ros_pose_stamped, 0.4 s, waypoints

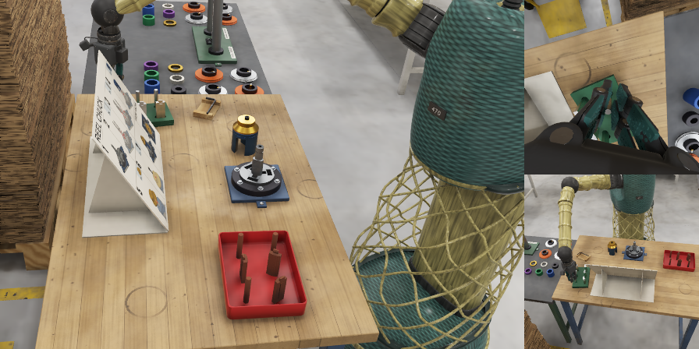R 870 -619 90, 0 0 -100, -77 -64 0, 11. Camera 1306 867 906, -45 -67 -58, -86 50 10
pose: {position: {x: 0.8700, y: -0.6191, z: 0.0896}, orientation: {x: -0.906, y: 0.423, z: -0.002, w: 0.001}}
gripper: {position: 0.0108}

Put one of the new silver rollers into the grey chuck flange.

pose: {position: {x: 0.8520, y: -0.5816, z: 0.1533}, orientation: {x: -0.908, y: 0.419, z: -0.001, w: 0.000}}
gripper: {position: 0.0000}
